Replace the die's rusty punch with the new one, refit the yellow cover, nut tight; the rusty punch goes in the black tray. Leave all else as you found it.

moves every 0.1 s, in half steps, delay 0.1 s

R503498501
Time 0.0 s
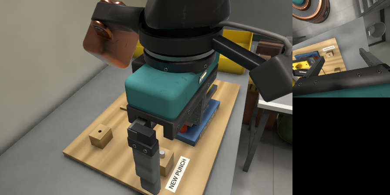C537 R508561292500600500447500415110

E510507
E534524
E568547
E600569
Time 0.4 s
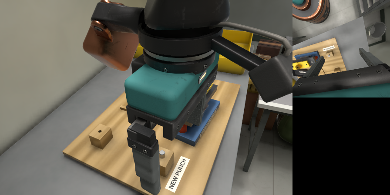C537 R508561292500600500447500415110

E621583
E624586
E609576
E578554
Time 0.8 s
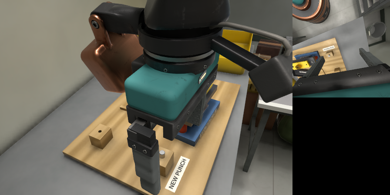C537 R508561292500600500447500415110

hold
hold
hold
hold
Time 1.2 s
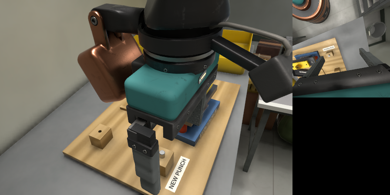C537 R508561292500600500447500415110

hold
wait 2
R507498515500500500460
R513502532500502500460
R522506564500504500460
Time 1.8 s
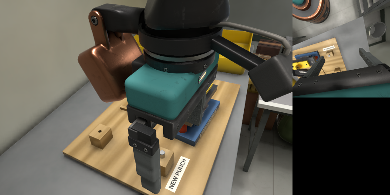C537 R508561294500600500446500416086

R529512591498508501475
R537516617498512501500
R542518633501514502500
R545520641501514502500
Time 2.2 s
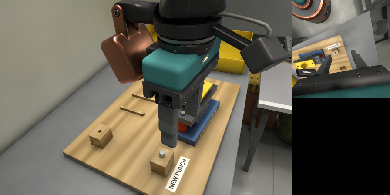C537 R513564309500600499442499418061

R547520646503514500500
R548522646500514500500
R548524647502514499500
R546526648500514500500
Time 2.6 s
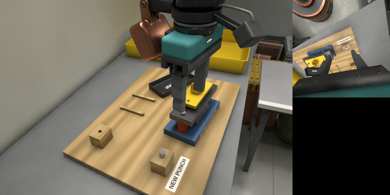C537 R519568331500600499436499423061

R547528648503514500500
R546532645503516500500
R546540641503516500500
R542550630501514499500
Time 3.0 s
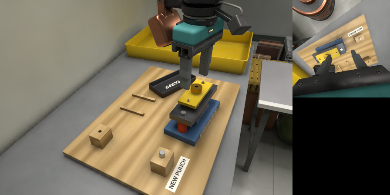C537 R526573354500600500430500428061

R537556615500512500500
R529556585
R518550553501506501500
R511534527
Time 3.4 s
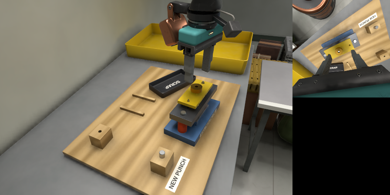C537 R531581369500600499426499432061

hold
hold
hold
hold
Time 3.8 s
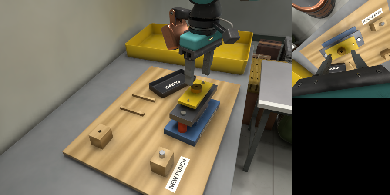C537 R531584370500600500426500433061

hold
hold
R503496500
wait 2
R503508497500502500484
R501520496
R501534496
R501540499500502500500
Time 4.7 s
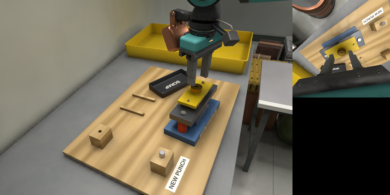C537 R531586370500600500425500433045

R501540499
R503534500500502500500
R501522499
hold
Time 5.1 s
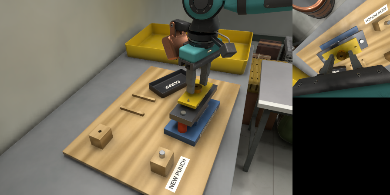C537 R531592370500600500425500434045

hold
R503500500
hold
hold
R501498498500500500478
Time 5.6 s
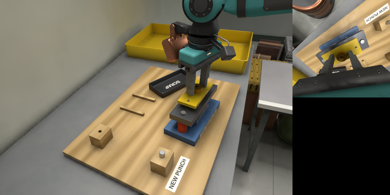C537 R531593370500600500425500434045

hold
hold
hold
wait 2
R503498500500476500490
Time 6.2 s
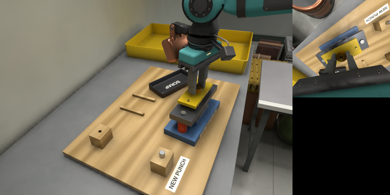C537 R531593370500600500425500434030

R503498500500450500500
R503498500500414500500
R503498500500386500500
R503498500500366500500
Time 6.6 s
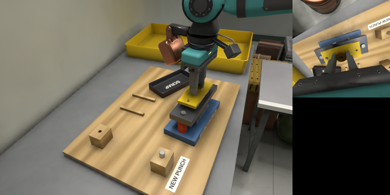C537 R531593370500600500453500412030

R503498501500358500500
R502498499500354500500
R502498500500354500500
R502498500500354500500
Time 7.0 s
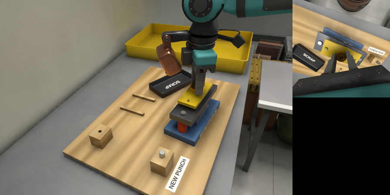C537 R531593370500600500526500403030

R502498499500354500500
R503498499500354500500
R501498498500354500500
R503496497500354500500
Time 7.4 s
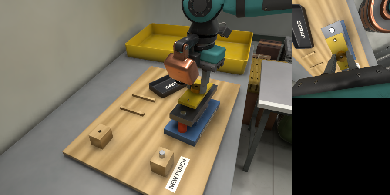C537 R531593370500600500586500449030

R503496498500354500500
R503496497500352500500
R504496497500352500500
R504496498500352500500
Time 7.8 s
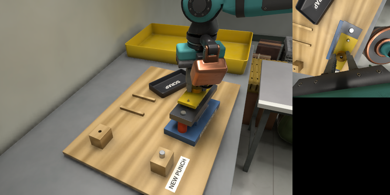C537 R531593370500600500597500524030

R505496497500360500500
R505496498500396500500
hold
hold
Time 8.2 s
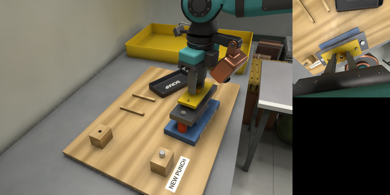C537 R531593370500600500565500576030

hold
hold
hold
R503498500
hold
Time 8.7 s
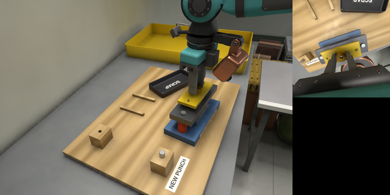C537 R531593370500600500562500578030

hold
hold
R503498500500500500500
hold
hold
hold
R503498500500500500500
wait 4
R503498500500502500510
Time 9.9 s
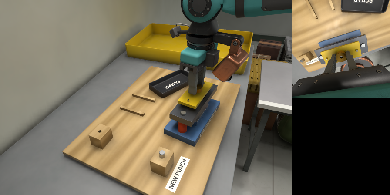C537 R531593370500600500561500579030

hold
hold
hold
R502498499500512500500
R503496498500536500500
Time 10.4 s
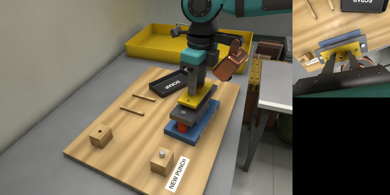C537 R531593370500600500562500578040

R503496497500566500500
R504496499500600500500
R504498498500624500500
R503498500500640500500
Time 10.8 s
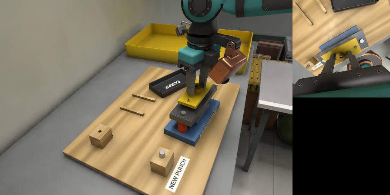C537 R531593370501600500586500552040

R503498499500646500500
R502498499500648500500
R502498498500650500500
R502498500500650502500
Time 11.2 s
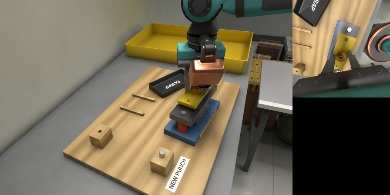C537 R531593370501600500598499478040

R502498499501650502500
R502496499501648502500
R502496499500648500500
R501498498500648500500
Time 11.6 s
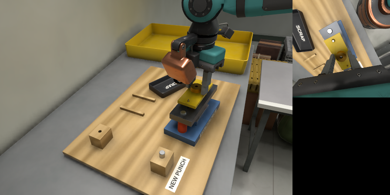C537 R531593370500600500553500415040

R503498499500650500500
R502498501500650500500
R502498500500650500500
R502498500500650500500
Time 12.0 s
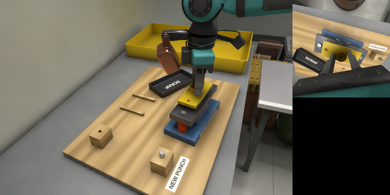C537 R531593370500600499477499403040

R502498499502650499500
R502496499502648499500
R501496499500648500500
R501498498500648500500
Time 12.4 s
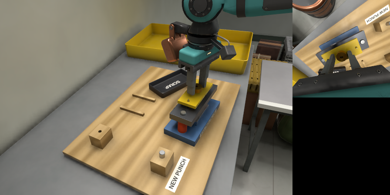C537 R531593370500600500415500448040

R503498499500650500500
R502498499500650500500
R502498500500650500500
R502498500500650500500
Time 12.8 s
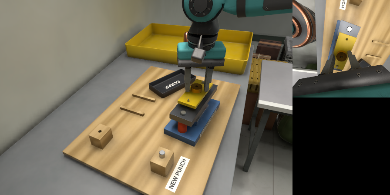C537 R531593370500600500403500524040

R502498499500648500500
R502498499500648500500
R501498499500648500500
R501498498500650500500
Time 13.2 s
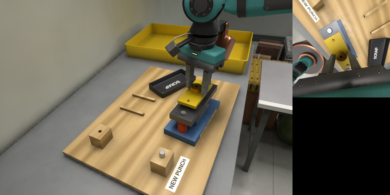C537 R531593370500600500449500586040

R502498501500630500500
R502496500500588500500
hold
hold
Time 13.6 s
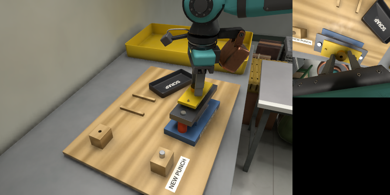C537 R531593370500600501510499599040

hold
R502498500500502500500
hold
hold
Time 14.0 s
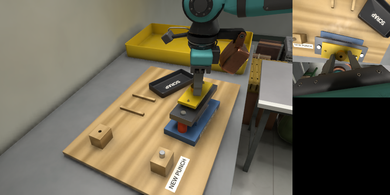C537 R531593370500600501515499599040

hold
R502498498500500500486
hold
hold
R502498500
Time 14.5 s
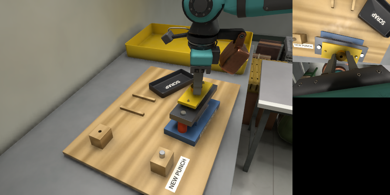C537 R531593370500600500515500599030

R502498500500488500500
R502498500500466500495
R502498500500434500500
R502498500500400500500
R502498500500376500500
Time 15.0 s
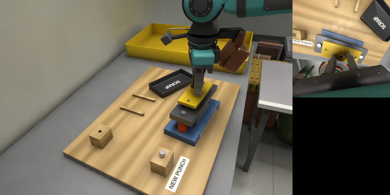C537 R531593370500600500495500600030

R502498500500360500500
R502498499500354500500
R503498499500352500500
R501498498500352500500
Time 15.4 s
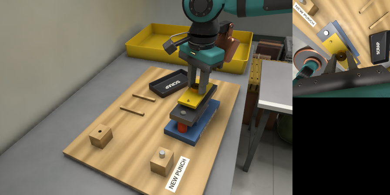C537 R531593370500600500430500571030

R502498499500352500500
R504498498500350500500
R503498497500350500500
R504498498500350500500
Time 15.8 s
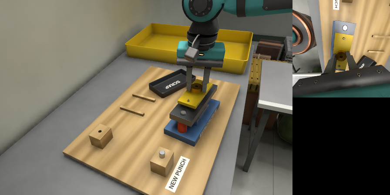C537 R531593370500600500400500501030

R504498498500350500500
R505498497500350500500
R504498497500350500500
R504498498500352500500
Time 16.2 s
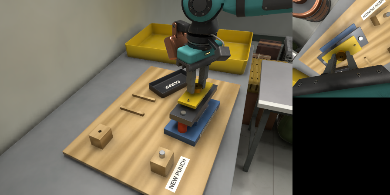C537 R531593370500600500429500429030

R504498499500352500500
R504498498500352500500
R506498498500350500500
R506498499500350500500
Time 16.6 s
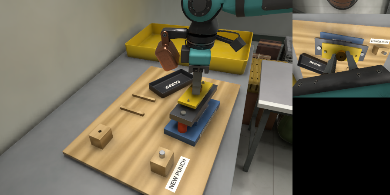C537 R531593370500600500500500400030

R506498499500350500500
R504498499500350500500
R504498500500350500500
R504498501500350500500
